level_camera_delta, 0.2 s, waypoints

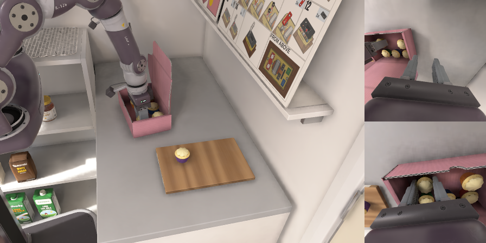R -116 652 820, 7 100 3, -44 0 90, 39. L -200 527 1050, 18 97 -16, -9 17 98, 39. Base. Camera 683, 2 63 78, 100 -4 0

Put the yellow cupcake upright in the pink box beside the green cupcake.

R500502499500500500499 L500500500 B500500500
